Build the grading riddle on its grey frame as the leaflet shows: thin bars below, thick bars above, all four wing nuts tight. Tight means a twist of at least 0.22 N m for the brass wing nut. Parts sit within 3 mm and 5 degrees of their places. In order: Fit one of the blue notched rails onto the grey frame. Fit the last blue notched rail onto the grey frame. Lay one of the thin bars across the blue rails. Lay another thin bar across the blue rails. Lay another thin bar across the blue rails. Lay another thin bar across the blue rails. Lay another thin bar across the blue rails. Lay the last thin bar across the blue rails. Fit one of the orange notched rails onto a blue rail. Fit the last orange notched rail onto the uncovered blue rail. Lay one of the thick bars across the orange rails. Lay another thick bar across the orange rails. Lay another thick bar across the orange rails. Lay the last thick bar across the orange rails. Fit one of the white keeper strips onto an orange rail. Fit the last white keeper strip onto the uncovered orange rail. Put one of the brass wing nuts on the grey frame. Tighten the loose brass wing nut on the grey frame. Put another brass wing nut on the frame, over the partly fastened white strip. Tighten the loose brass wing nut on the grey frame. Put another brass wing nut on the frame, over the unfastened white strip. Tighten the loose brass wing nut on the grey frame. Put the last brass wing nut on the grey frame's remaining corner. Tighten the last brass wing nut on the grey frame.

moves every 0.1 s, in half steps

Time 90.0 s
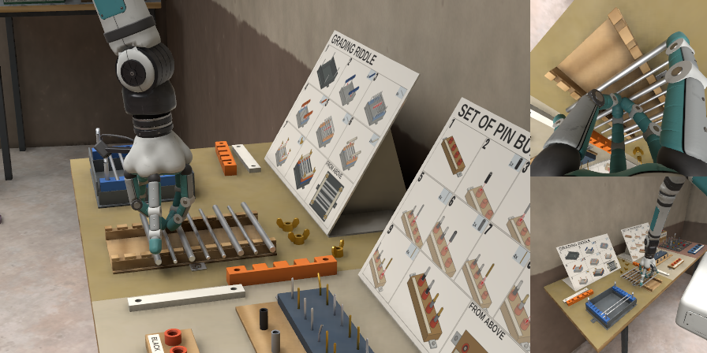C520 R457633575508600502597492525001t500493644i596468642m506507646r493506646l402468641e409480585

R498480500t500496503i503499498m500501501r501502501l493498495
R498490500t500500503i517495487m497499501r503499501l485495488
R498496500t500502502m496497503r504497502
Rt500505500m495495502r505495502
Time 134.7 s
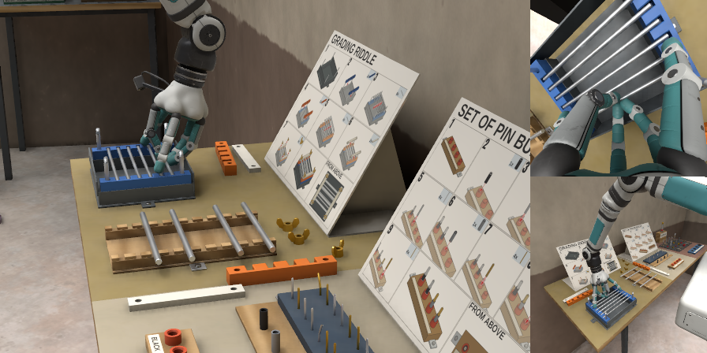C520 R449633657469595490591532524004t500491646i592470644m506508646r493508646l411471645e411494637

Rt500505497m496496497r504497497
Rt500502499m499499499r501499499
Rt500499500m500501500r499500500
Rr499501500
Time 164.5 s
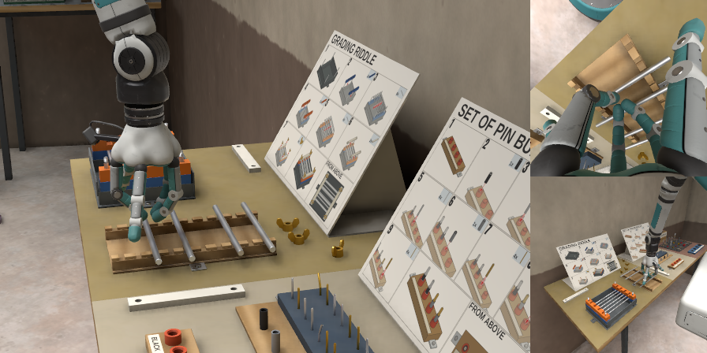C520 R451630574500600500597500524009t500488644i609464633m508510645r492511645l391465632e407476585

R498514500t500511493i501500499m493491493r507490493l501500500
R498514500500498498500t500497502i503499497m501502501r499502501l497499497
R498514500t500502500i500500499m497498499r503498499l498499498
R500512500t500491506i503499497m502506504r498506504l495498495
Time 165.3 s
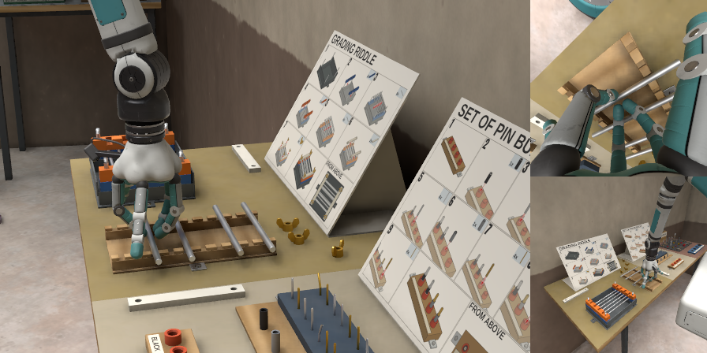C520 R451637574500600500597500525013t500485646i612463629m509512646r491512646l390464632e410481585

R498512500l496499497
Rm500501501
R498500500
hold
hold
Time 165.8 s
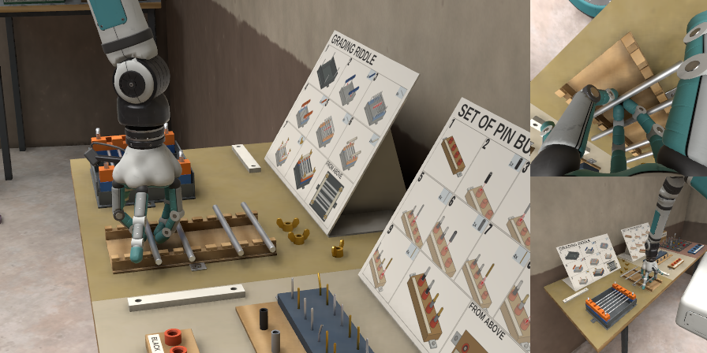C520 R451638574501600500597500525014t500485647i613463629m509513647r491512646l388464630e410483584

Rt500502500m499498500r501499500
Rt500505500m497495500r503497500
Rt500505500
Rt500500499m496495499r503496500
Rt500499499m499499499r502497500
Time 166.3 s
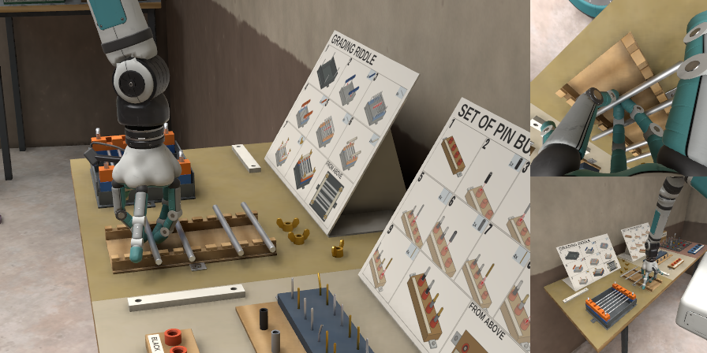C520 R451638574501600500597500525009t500487648i613463629m507510648r493510647l388464630e410482584

Rt500506497i499501501m497496497r502498498l500500499
Rt500510496i497501503m495494496r503496496l502501502
Rt500511495i494502505m495493495r504495495l506502505
Ri494502505l506502505
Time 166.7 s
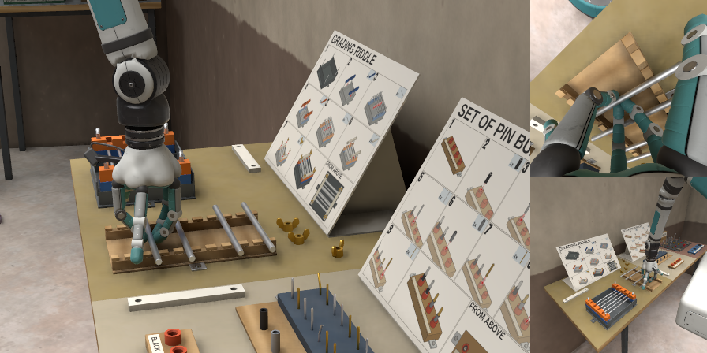C520 R451638574500600500597500525007t500488647i610464631m507509647r493510646l392465633e410483584

R500498500i494502505m495493495l507502505
Ri494502505l506502505
R500490500t500509496i494502504r504495497l506502504
R500480500i494502504l506502504
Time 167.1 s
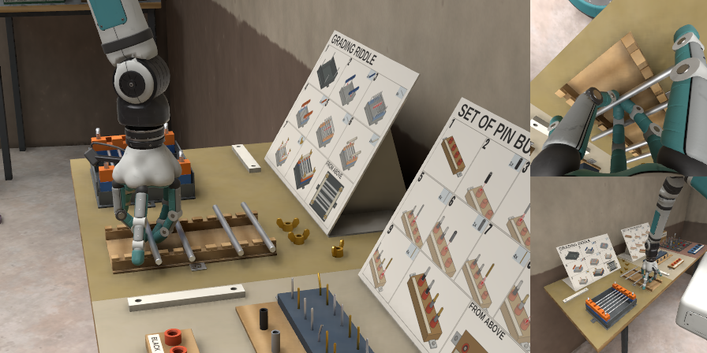C520 R451638574500600500597500525007t500488647i603467637m506509647r493509646l399467639e410482584

R498464500i494502504l503501502
R496448502i493502504l504501502
R494424503500498500500i493502504
R489412509500490502500i494502504
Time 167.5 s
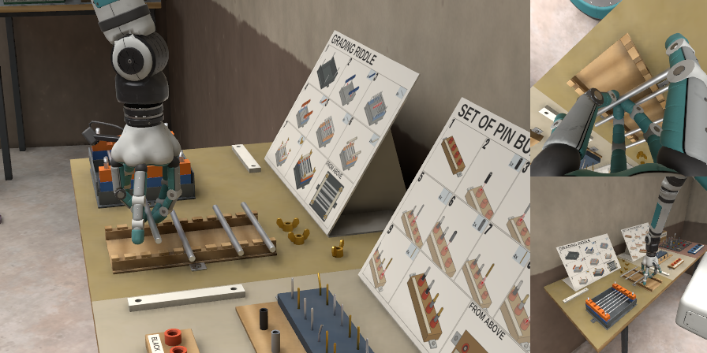C520 R451630574501600500597499525007t500488647i596469641m506509647r493510646l404469642e405474586

R471428525499466506500i495502503l503501502
R456456546499440508500
R446480557497428510500
R444492561495424510500
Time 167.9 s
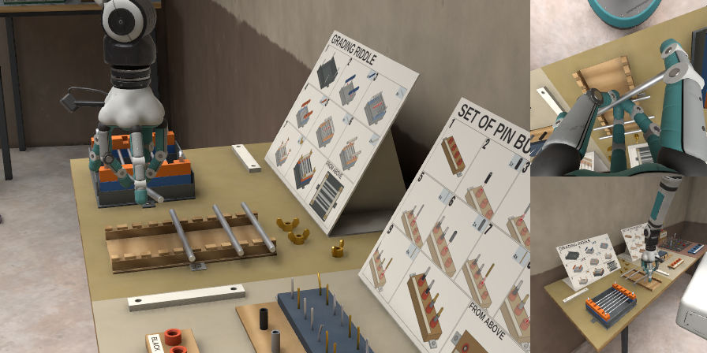C520 R443617583496600498581504559007t500488647i590471645m506509647r493510646l407470644e398464592

R442496561495424508500
R442498559493424507500t500509495i499500500l499500499
R446498559493426505500
R452500562493426505500
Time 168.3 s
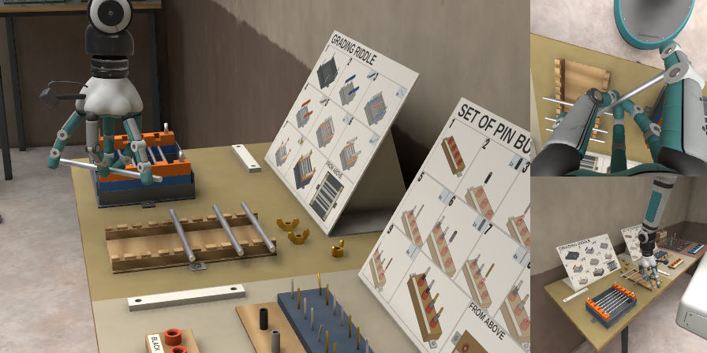C520 R432617595494599490537511592007t500488647i589471645m506509647r493510646l408470644e395461602

R456498560491426505500r504495497l502501501
R460498561492424503500
R466498563492424501500
R472498564492426499500
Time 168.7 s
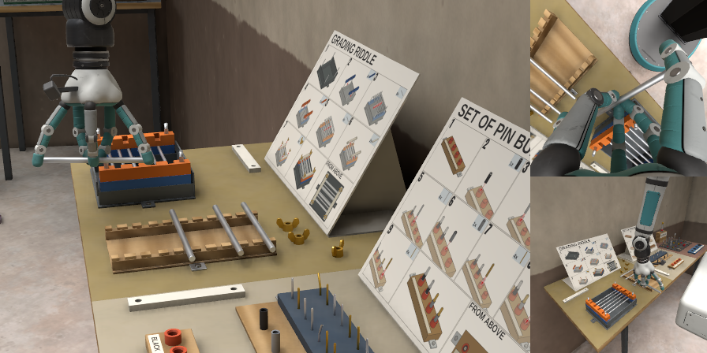C520 R424617609500598482481518597007t500488647i589471645m506510647r493510646l409471645e392458614

R478498562492426497500
R482500563492426497500
R486500563492424495500
R494498562493424493500
